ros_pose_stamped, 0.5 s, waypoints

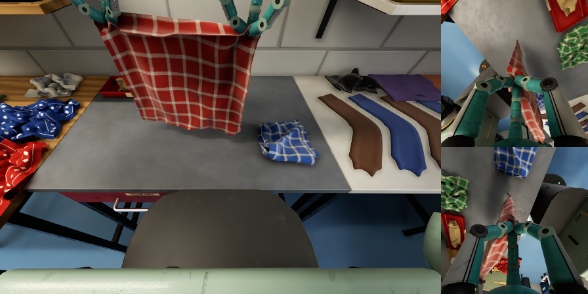R 413 -49 1116, 0 1 -100, -96 27 0, 3, tips 0 -11 144, 5 4 142, -11 2 143. L 479 214 1117, 0 5 -100, 100 -6 0, 4, tips 0 9 143, 4 -7 143, -12 -2 145. Base. Head 0 52. Camera 101 1 1203, 62 0 -79, 0 -100 0
right_pose: {position: {x: 0.4131, y: -0.0487, z: 1.1157}, orientation: {x: -0.603, y: 0.798, z: 0.003, w: 0.004}}
right_gripper: {position: 0.0033}
right_thumb: {thumb_x: 0.0000, thumb_y: -0.0108, thumb_z: 0.1435}
right_index: {index_x: 0.0052, index_y: 0.0043, index_z: 0.1417}
right_middle: {middle_x: -0.0111, middle_y: 0.0019, middle_z: 0.1432}
left_pose: {position: {x: 0.4785, y: 0.2143, z: 1.1174}, orientation: {x: -0.727, y: -0.686, z: -0.018, w: 0.018}}
left_gripper: {position: 0.0036}
left_thumb: {thumb_x: 0.0000, thumb_y: 0.0091, thumb_z: 0.1433}
left_index: {index_x: 0.0037, index_y: -0.0070, index_z: 0.1431}
left_middle: {middle_x: -0.0121, middle_y: -0.0023, middle_z: 0.1445}
base: {forward: 0.0000, left: 0.0000, turn_left: 0.000}
head: {pan: -0.001, tilt: 0.899}

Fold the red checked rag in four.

right_pose: {position: {x: 0.4127, y: -0.0526, z: 1.1151}, orientation: {x: -0.601, y: 0.799, z: 0.001, w: 0.000}}
right_gripper: {position: 0.0169}
right_thumb: {thumb_x: 0.0000, thumb_y: 0.0093, thumb_z: 0.1301}
right_index: {index_x: -0.0168, index_y: -0.0098, index_z: 0.1227}
right_middle: {middle_x: 0.0172, middle_y: -0.0096, middle_z: 0.1216}
left_pose: {position: {x: 0.4819, y: 0.2205, z: 1.1158}, orientation: {x: -0.724, y: -0.689, z: -0.026, w: 0.020}}
left_gripper: {position: 0.0211}
left_thumb: {thumb_x: 0.0000, thumb_y: -0.0100, thumb_z: 0.1302}
left_index: {index_x: -0.0185, index_y: 0.0105, index_z: 0.1208}
left_middle: {middle_x: 0.0200, middle_y: 0.0115, middle_z: 0.1196}
base: {forward: 0.0000, left: 0.0002, turn_left: 0.000}
